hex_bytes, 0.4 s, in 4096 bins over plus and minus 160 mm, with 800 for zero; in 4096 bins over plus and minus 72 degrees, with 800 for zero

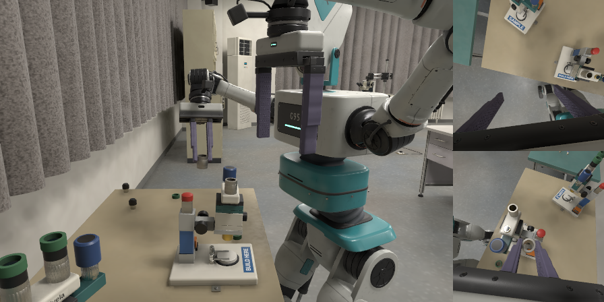R -71 236 887, 6 86 -51, -98 -4 -18, 31. L 97 106 533, 0 100 0, -38 0 92, 128. Base. Camera 1284, 0 24 97, 100 0 0

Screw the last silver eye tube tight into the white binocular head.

9C64E49BA8EA808661FF2800800800800800800000800800800
